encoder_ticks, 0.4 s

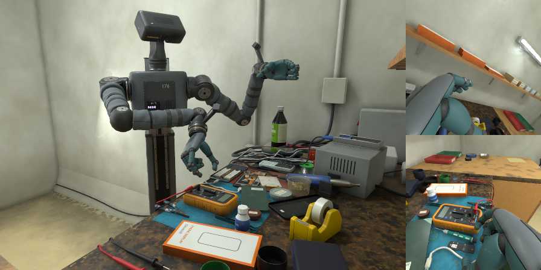R joints 71 -8 -93 94 25 -110 157, 433 121 55, 45 36 -82, 62 -78 0, 37, tips 16 11 116, 16 82 116, 6 43 74, -10 40 67, -21 39 60. L joints -28 48 87 132 88 -64 70, 322 387 356, 79 -56 -24, -61 -76 -23, 96, tips 15 12 123, 21 -106 124, 4 -106 125, -13 -107 122, -28 -104 102. Torso joints 633. Camera 1174 -46 342, -96 20 -22, 20 98 -1
2857,1962,988,3114,2334,801,3829,37,16,11,116,16,82,116,6,43,74,-10,40,67,-21,39,60,1735,2591,3034,3546,3046,1323,2847,96,15,12,123,21,-106,124,4,-106,125,-13,-107,122,-28,-104,102,633

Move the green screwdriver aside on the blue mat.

2853,1951,988,3087,2333,810,3825,13,17,27,106,17,65,108,6,43,74,-10,40,67,-21,39,60,1735,2591,3034,3546,3046,1323,2847,96,15,12,123,21,-106,124,4,-106,125,-13,-107,122,-28,-104,102,633
